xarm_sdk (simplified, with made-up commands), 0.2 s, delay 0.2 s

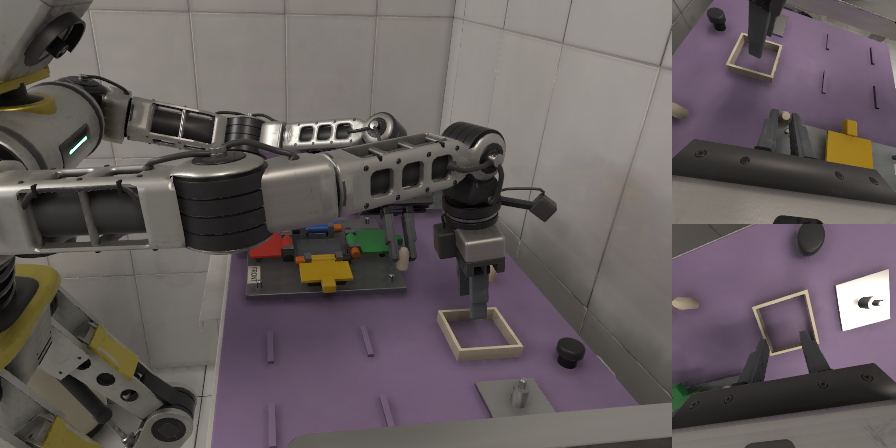R 644 -196 75, 16 0 -99, -7 -100 -1, 44. L 581 -68 75, 3 -72 -70, -100 -5 1, 17. Base. Camera 378 -732 461, 13 89 -44, 99 -13 3
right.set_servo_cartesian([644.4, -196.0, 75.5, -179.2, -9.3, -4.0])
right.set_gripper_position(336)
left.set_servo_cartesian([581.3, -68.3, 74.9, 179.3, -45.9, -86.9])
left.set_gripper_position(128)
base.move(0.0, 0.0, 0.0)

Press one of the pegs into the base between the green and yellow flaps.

right.set_servo_cartesian([649.9, -204.1, 66.7, -180.1, -10.1, 0.0])
left.set_servo_cartesian([573.8, -76.8, 69.6, 179.6, -47.2, -89.6])
left.set_gripper_position(0)
